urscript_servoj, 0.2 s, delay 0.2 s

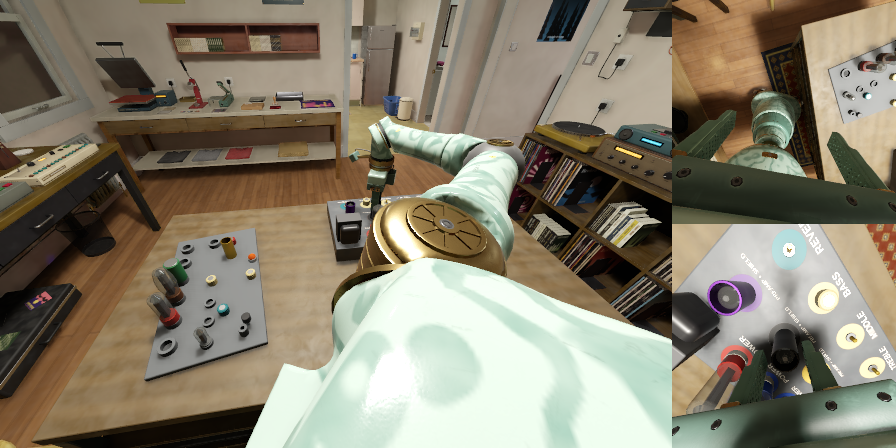R joints 104 116 -104 79 -124 101 -67, 153 -723 120, 0 -1 -100, -2 -100 1, 42. L joints 135 10 -104 86 164 -107 104, 409 13 376, 0 0 -100, 0 -100 0, 110. Torso joints 379. Base. Head -72 39. Camera 74 -74 548, 24 -74 -63, -95 -31 0
servoj([1.8194, 2.0248, -1.8073, 1.3782, -2.1678, 1.7650, -1.1641]) # right
rq_move(157) # right
servoj([2.3633, 0.1781, -1.8216, 1.5085, 2.8568, -1.8617, 1.8174]) # left
rq_move(0) # left
set_torso([0.379])
set_base([0.000, 0.000, 0.0000])
set_head([-1.2566, 0.6819])

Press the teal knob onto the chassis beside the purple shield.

servoj([1.6945, 2.0311, -1.5532, 1.4902, -2.2408, 1.9847, -1.1980]) # right
set_base([0.000, 0.000, 0.0002])
